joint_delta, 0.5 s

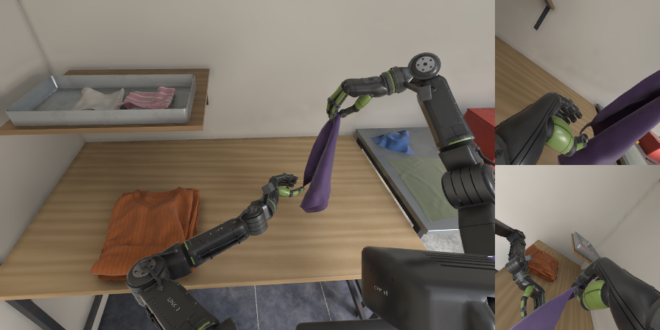R joints 110 15 -58 33 122 -89 -47, 575 -51 413, 4 43 -90, 12 89 43, 0, tips 13 50 120, 19 56 126, 4 56 126, -13 49 122, -28 52 109. L joints 65 45 -73 112 8 -31 149, 568 25 166, 30 -94 -18, -95 -30 0, 30, tips 15 -24 124, 21 -69 125, 4 -69 125, -13 -70 122, -27 -72 110. Torso joints 305. Base. Camera -49 228 777, 76 -5 -65, -5 -100 1

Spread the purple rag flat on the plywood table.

R500499500499500499499501t506518490i501481492m501491496r500500500l500501500 L504481499481502499495499t500501500i500500500m500500500r500500500l500499500 B500500500
